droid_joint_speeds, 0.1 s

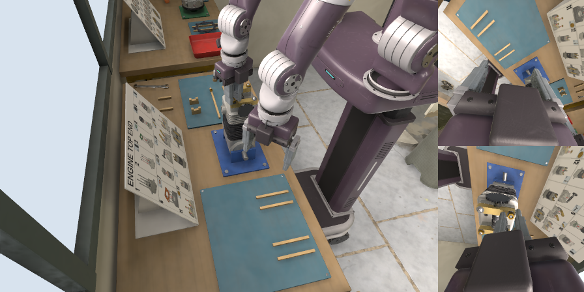R joints -31 27 28 85 0 39 -80, 422 32 272, 0 0 -100, 93 37 0, 20. L joints 13 13 32 103 0 31 31, 398 269 282, 0 0 -100, 70 -72 0, 94. Torso joints 824. Base. Camera 587 657 787, -12 -65 -75, -98 21 -2

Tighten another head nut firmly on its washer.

[0.01, 0.01, -0.01, -0.01, 0.04, 0.05, -2.09, 0.79, 0.00, 0.00, 0.00, 0.00, 0.00, 0.00, 0.00, 0.00, 0.000, 0.000, 0.000, 0.00]
